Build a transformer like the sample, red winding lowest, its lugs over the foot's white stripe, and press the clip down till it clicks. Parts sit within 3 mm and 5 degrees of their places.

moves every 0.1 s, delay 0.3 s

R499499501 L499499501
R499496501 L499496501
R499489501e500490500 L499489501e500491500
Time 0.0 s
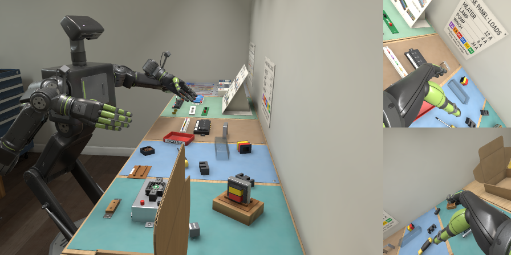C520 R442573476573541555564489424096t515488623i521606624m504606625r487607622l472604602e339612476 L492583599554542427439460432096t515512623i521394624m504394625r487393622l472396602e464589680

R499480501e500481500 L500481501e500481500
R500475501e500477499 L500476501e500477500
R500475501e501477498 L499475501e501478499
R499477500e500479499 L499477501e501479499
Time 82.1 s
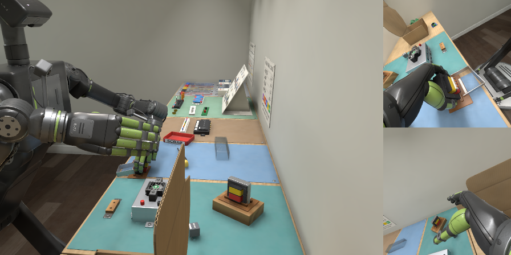C520 R470558398551541576585489449096t515488623i521606624m504606625r487607622l472604602e372598365 L450633510480598501505500600059t515492624i524418625m506417625r490459561l479460556e418596592

L496497501499500491500
L496498501499500490500
L496498501499500490500r499499499l500499499
L496498500499500491500
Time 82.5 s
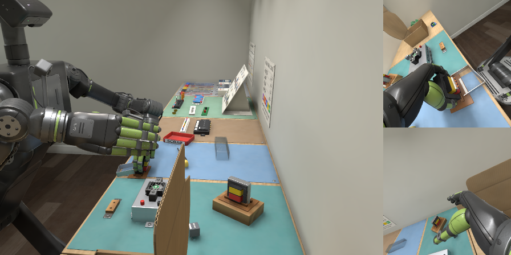C520 R470558398551541576585489449096t515488623i521606624m504606625r487607622l472604602e372598365 L450632509491600501506500600059t515492624i524418625m507418625r491459558l479460553e416596594

L496498500500500494500
L497498500500500496500r500499499
hold
L499497501
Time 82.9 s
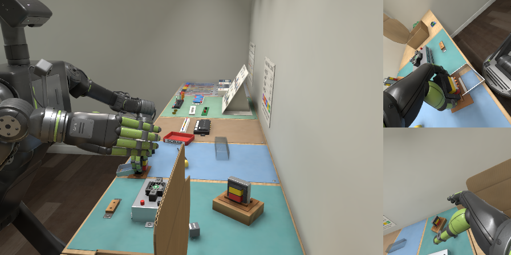C520 R470558398551541576585489449096t515488623i521606624m504606625r487607622l472604602e372598365 L449633509507600500505500600059t515492624i524418625m507418625r490458557l478459552e412595597

L499495501
hold
hold
L499499500
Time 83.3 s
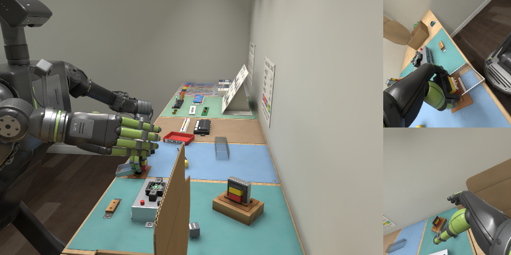C520 R470558398551541576585489449096t515488623i521606624m504606625r487607622l472604602e372598365 L449633510509600500505500600059t515492624i524418625m507418625r490457556l478458551e411595598

L499501500
L499501501
L499500501
hold
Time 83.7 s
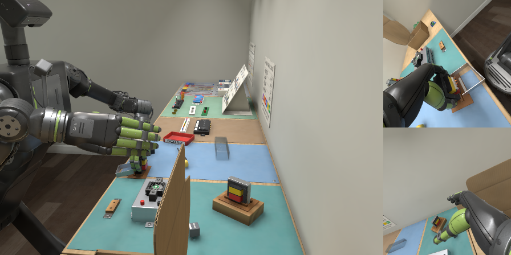C520 R470558398551541576585489449096t515488623i521606624m504606625r487607622l472604602e372598365 L449633509509600500505500600059t515492624i524418625m507418625r490457556l478458551e411595598

hold
hold
Lt503468495i498517498m499515497l500500499
L499500500t501485499i499508499m499508499
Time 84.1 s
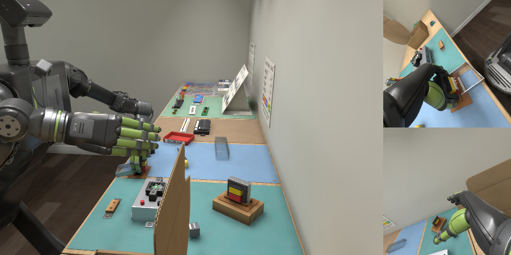C520 R470558398551541576585489449096t515488623i521606624m504606625r487607622l472604602e372598365 L449634510509600500505500600059t515492624i524418625m507418625r490457556l478458551e411595598

Lt500501500i500499500m500499500l500500501
Lt500502500i500498500m500498500l500500501
Lt500503500i500496500m501495500
Lt500509500i500488500m500489500r500502502l501501502
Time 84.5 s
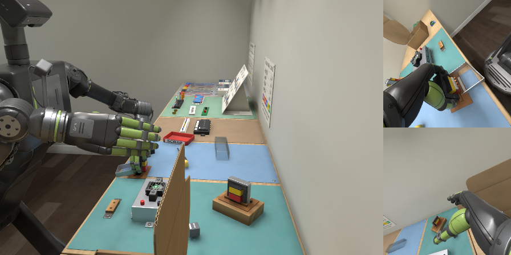C520 R470558398551541576585489449096t515488623i521606624m504606625r487607622l472604602e372598365 L449634509509600500505500600059t516492625i524418625m506417625r490457556l478458551e411595598

Lt500512499i500487500m500488500r500501504l501501504
Lt500507500r500503505
L499498501t500502500i500497500r500501506l500500503
L499492501t500499500
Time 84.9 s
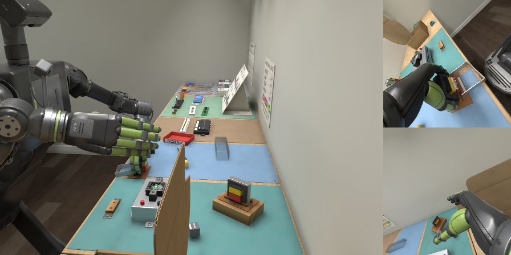C520 R470558398551541576585489449096t515488623i521606624m504606625r487607622l472604602e372598365 L449634509509600500505500600077t515500625i524408626m507408626r490459557l478459553e411595598

L499484501r500499503l500500502
L499474501t500499500r500500502
L499466500r500500502
L499460500l500500501
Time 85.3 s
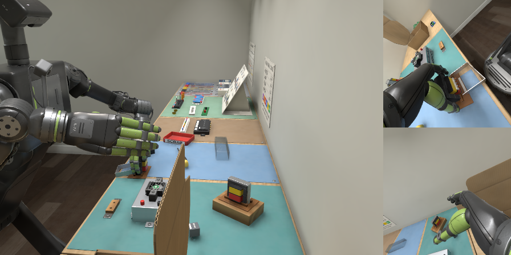C520 R470558398551541576585489449096t515488623i521606624m504606625r487607622l472604602e372598365 L449631509509600500506500600086t515504624i524403626m507403625r490460564l478459557e412594598

L498458500
L498457501l500501501e515482499
L499462501l501501501
L501478501
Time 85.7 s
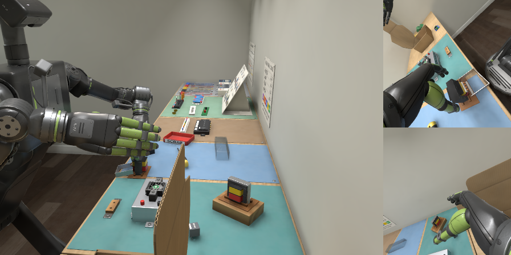C520 R470558398551541576585489449096t515488623i521606624m504606625r487607622l472604602e372598365 L449617509509600500506500600086t515504624i524403626m507403625r490460566l478460558e415591598

L501493500
L501499501
L500500501
hold
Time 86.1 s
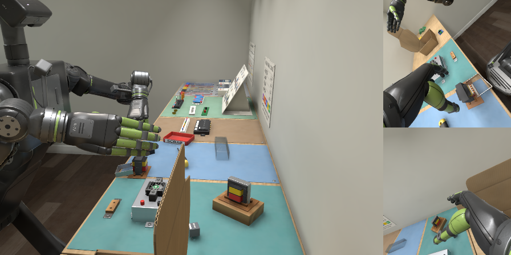C520 R470558398551541576585489449096t515488623i521606624m504606625r487607622l472604602e372598365 L449604509509600500506500600086t515504624i524403626m507403625r490460566l479460559e421585597

hold
B500501499
B497505493
B491514482
B484524470
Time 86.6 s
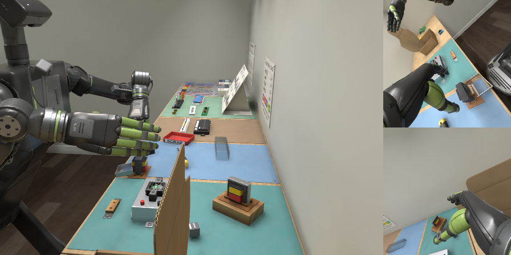C520 R470558398551541576585489449096t515488623i521606624m504606625r487607622l472604602e372598365 L449604510509600500506500600086t515504624i524403626m507403625r490460566l479460559e421585597

B479534458
B475542448
B471548441
B469553435
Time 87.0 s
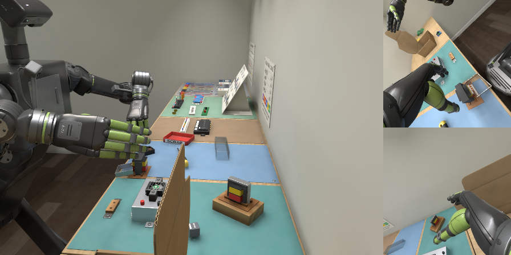C520 R460559398556540572581490443096t515488623i521606624m504606625r487607622l472604602e357598375 L447604510509600500512499599086t515504624i524403626m507403625r490460566l479460559e425584602

B468555431
B468555431
B468554433
B471550437
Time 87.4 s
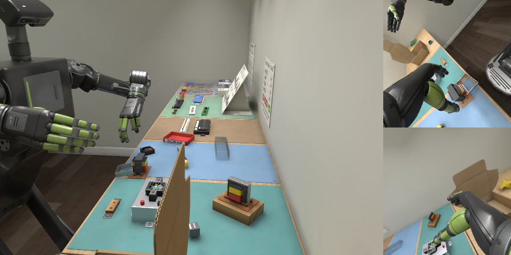C520 R435558404567541562571489431096t515488623i521606624m504606625r487607622l472604602e333598394 L440604517509600498528500596086t515504624i524403626m507403625r490460566l479460559e432585609

B473545443
B477538453
B482529463
B488520474
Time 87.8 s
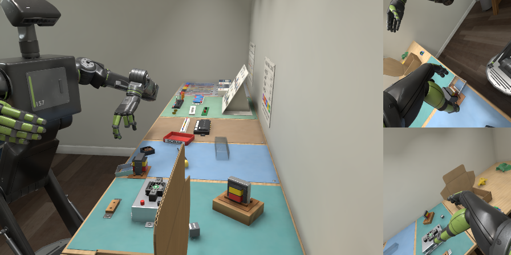C520 R406558415578540547556489418096t515488623i521606624m504606625r487607622l472604602e304598426 L434604525508600496547500588086t515504624i524403626m507403625r490460566l479460559e446585616

B494510487
hold
hold
hold
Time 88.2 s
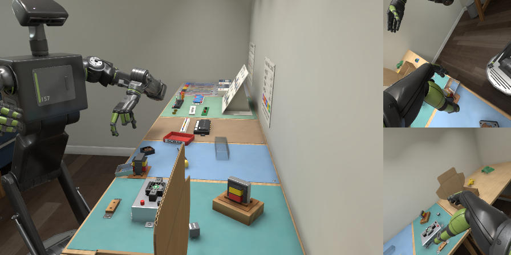C520 R391558426583541538545489412096t515488623i521606624m504606625r487607622l472604602e291598447 L432604531508600495557500582086t515504624i524403626m507403625r490460566l479460559e454585619

hold
hold
hold
hold
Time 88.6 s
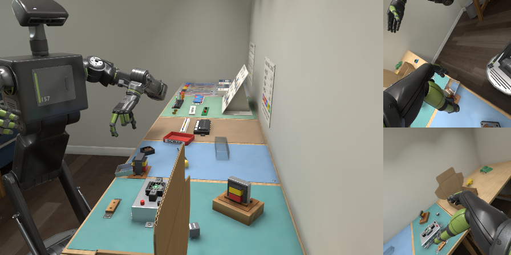C520 R391559424583540537545490411096t515488623i521606624m504606625r487607622l472604602e290598448 L432604529507600495558500582086t515504624i524403626m507403625r490460566l479460559e454585619

hold
hold
L499499500500499499500t500501500m500499500
L495495493499496496500
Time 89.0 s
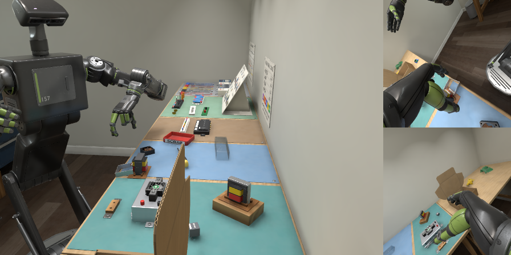C520 R390558425583541537545489411096t515488623i521606624m504606625r487607622l472604602e290598448 L432604530507600495558500582086t515504624i524403626m507403625r490460566l479460559e454585619

L490493484498492493500
L485495475496488488500
L482499470495484484500
L482506469494482482500
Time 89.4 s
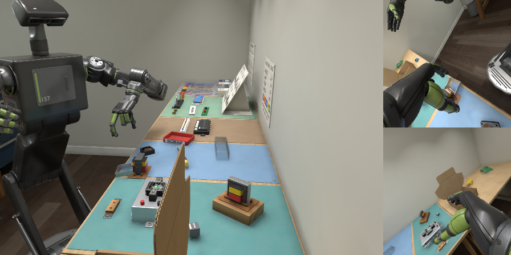C520 R390558425583541537545489411096t515488623i521606624m504606625r487607622l472604602e290598448 L431604529510599495556499583087t515504624i524403626m507402625r490460566l479460559e455585617

L484514472494481482500
L490524479494481482500
L497532485494482482500
L502536492494483483500
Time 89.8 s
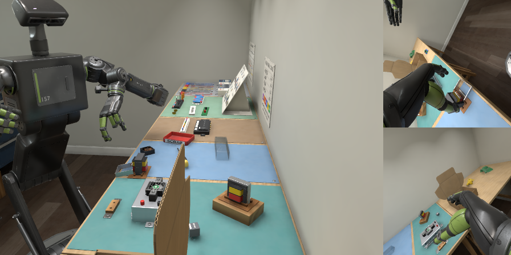C520 R390558425583541537545489411096t515488623i521606624m504606625r487607622l472604602e290598448 L425604516533594494535494594087t515505624i524403626m507402625r490460566l479460559e456588599

L506536497495484484500
L507529500496489489500
L506521501498494494500
L504512501499497497500
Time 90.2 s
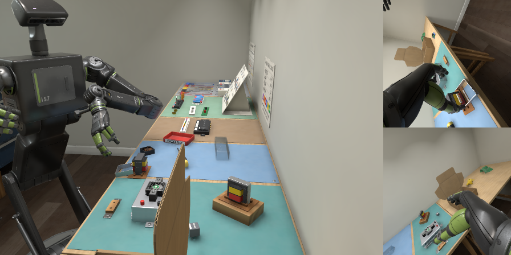C520 R390558424583541537545489411096t515488623i521606624m504606625r487607622l472604602e290598448 L424616508557582499506497600087t515505624i524403626m507402625r490460566l479460559e450598585

L502505501
hold
hold
hold
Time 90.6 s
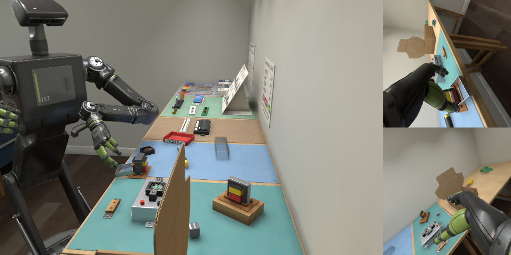C520 R390558425583541537545489411096t515488623i521606624m504606625r487607622l472604602e290598448 L427626508566575503494501600087t515505624i524403626m507402625r490460566l479460559e446604585

L502507503
L504516503499500499500
L506522503e500502511
L507523503499500499500
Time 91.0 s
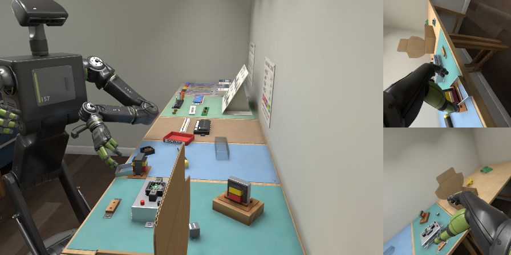C520 R390558424583540537545489411096t515488623i521606624m504606625r487607622l472604602e290598448 L428628508566575503494501600087t515505624i524403626m507402625r490460566l479460559e446604586

L506516502
L503509502
L501504501
L500501501
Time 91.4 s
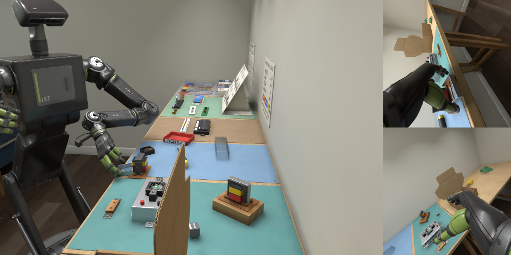C520 R390558425583541537545489411096t515488623i521606624m504606625r487607622l472604602e290598448 L430636509567574502494502600087t515505624i524403626m507402625r490460566l479460559e446605590

hold
Li501499500
hold
hold
Lt500495500i501504500m500505500
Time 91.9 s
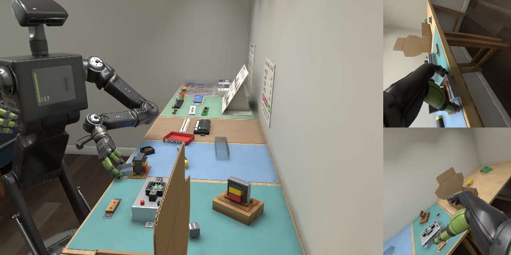C520 R390558425583540537545489411096t515488623i521606624m504606625r487607622l472604602e290598448 L431638509567575502494503600087t515505624i523403626m507402625r490460566l479460559e445605592

L500499501
Lt500495500m500505500
L500499502t500495500i501505500m500505500
L500499502t500495500i500505500m500505500
Lt500495500i500505500m500505500
Lt500495500i500506500m500505500
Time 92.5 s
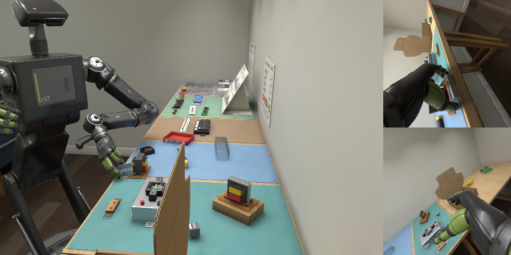C520 R390558424583540537545489411096t515488623i521606624m504606625r487607622l472604602e290598448 L431638509567575502494503600078t515499624i523405625m507408625r490460566l479460559e445605592

Lt499500500i501506500m499500500
Li501506500
Li501506500
Li500506500
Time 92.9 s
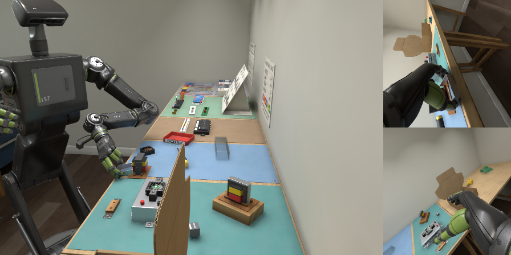C520 R390558425583540537545489411096t515488623i521606624m504606625r487607622l472604602e290598448 L431637509567575502494503600068t516495624i523410625m507412625r490460566l479460559e445605592

Lt500494500i500503500m500502499
Lt501485500i500505500m500506499r500500497l500500498
Lt501478499i500509500m500509499
Lt501479499i500511500m500509499r500500497l501500497
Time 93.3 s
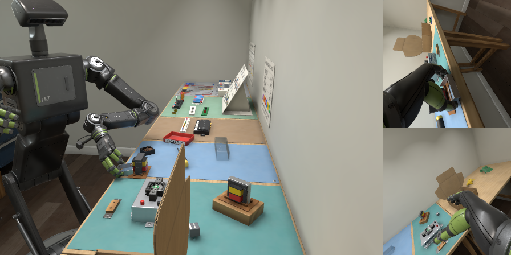C520 R390558425583540537545489411096t515488623i521606624m504606625r487607622l472604602e290598448 L431637509567575502494503600069t515496624i523413625m506411625r490460566l479460559e445605592

Lt501478498i500513500m500511499r500500497
L500498501t501479498r500500497l501499498
L499491501501500501500r500500497l500500498
L498483501500500503500r500500497l500500498
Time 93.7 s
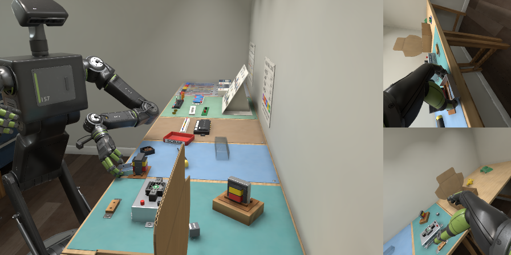C520 R390558425583541537545489411096t515488623i521606624m504606625r487607622l472604602e290598448 L431637509567575502494503600065t515493625i523413625m506413625r490460563l479460556e445605592

L498477501500500511500
L499474502500501520500t501478498r500499497l500499498
L501473502500502525500
L504474502500502527500
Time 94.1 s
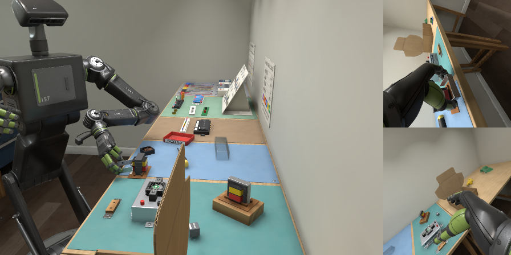C520 R390558424583540537545489411096t515488623i521606624m504606625r487607622l472604602e290598448 L430633509563577502494502600065t515494624i524414625m506414625r490460559l479460554e446605591

L506475501500501528500r499499499l500499499e513480515
L507476501500501529500
L508477501500501529500
L510479502500502529500t502478498r500498499
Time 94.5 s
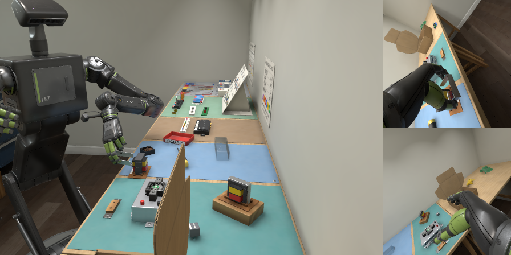C520 R390558425583540537545489411096t515488623i521606624m504606625r487607622l472604602e290598448 L430622509531595501496500600065t515494624i524414625m506414625r490459557l479459552e451598596

L513481502500502529500
L516482502500501529500
L518484502500501528500
L521486502500502528500
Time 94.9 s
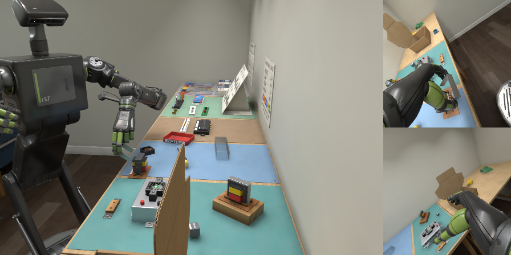C520 R390558425583540537545489411096t515488623i521606624m504606625r487607622l472604602e290598448 L432613509488599501499499600065t515494624i524414625m506414625r490458556l478458551e455592602

L524490501500502528500
L526494501500502529500
L526499502501501527500
L525503502501501524500
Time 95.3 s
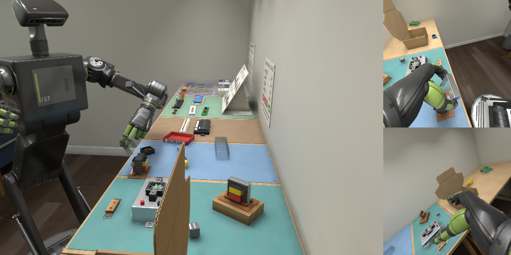C520 R390558425583541537545489411096t515488623i521606624m504606625r487607622l472604602e290598448 L440606509448585502502499600065t516494624i524414625m506414625r490457556l478458551e455591603

L519508502500501517500
L511511501500501510500
L504508501500500505500
L501503501
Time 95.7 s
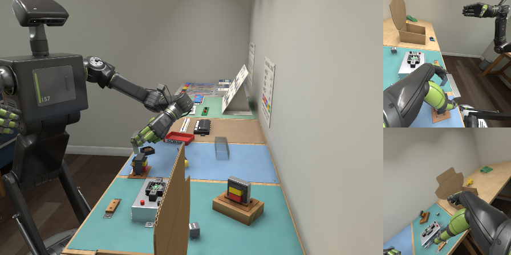C520 R391558425583541537545489411096t515488623i521606624m504606625r487607622l472604602e290598448 L451606509418558504505500600065t516494624i524414625m506414625r490457556l478458551e454594595

hold
hold
hold
L499500502
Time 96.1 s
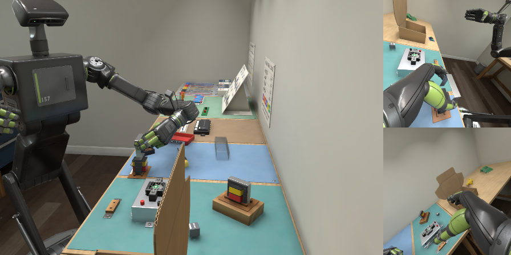C520 R390558425583541537545489411096t515488623i521606624m504606625r487607622l472604602e290598448 L452608509416554504505500600065t516494624i524414625m506414625r490457556l478458551e453595593

L498502502500500501500
L498504502500500502500
L497504502500499502500
L497504502
L499504502499500501500
L500504502
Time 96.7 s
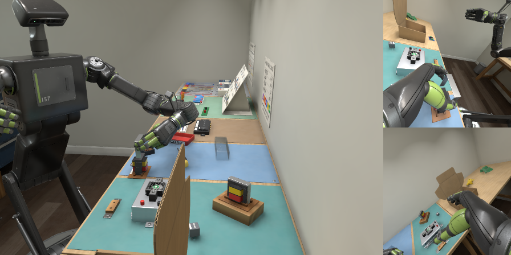C520 R390558425583541537545489411096t515488623i521606624m504606625r487607622l472604602e290598448 L451610510415552504505500600065t516494624i524414625m506414625r490457556l478458551e452596594

L499504501500500500500
L499504501
L499504501
L500505501
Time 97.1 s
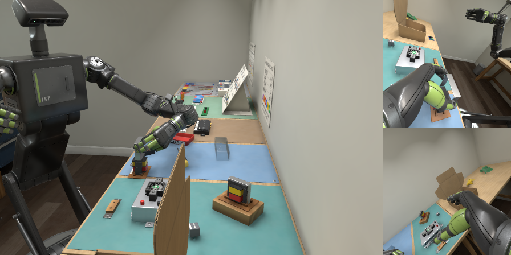C520 R390558425583541537545489411096t515488623i521606624m504606625r487607622l472604602e290598448 L451612510414551503504501600065t516494624i524414625m506414625r490457556l478458551e452597594

L500505502
L500504502
L500504501
L500504501
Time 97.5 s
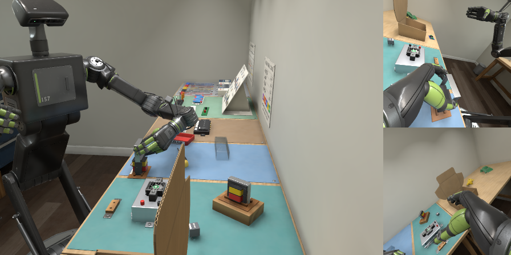C520 R390558425583541537545489411096t515488623i521606624m504606625r487607622l472604602e290598448 L451614510414552503504501600065t516494624i524414625m506414625r490457556l478458551e451598594

L499504501
L499504501
L499504502
L500504502
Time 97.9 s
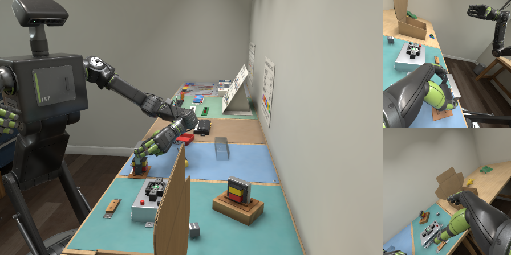C520 R390558425583541537545489411096t515488623i521606624m504606625r487607622l472604602e290598448 L451616510414552503504500600065t516494624i524414625m506414625r490457556l478458551e451598593

L500504501
L499504501
L499504501
L500504501
